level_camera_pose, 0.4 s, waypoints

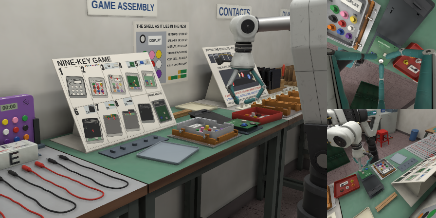R 276 296 1315, -1 100 0, 67 1 74, 26, tips 0 -19 168, 17 10 167, -17 10 168. Camera 1151, 0 22 98, 100 -1 0
R569574579499600500567501574026t500500500i500500500m500500500

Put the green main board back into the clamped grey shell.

R575583582500600500566500576025m500500499
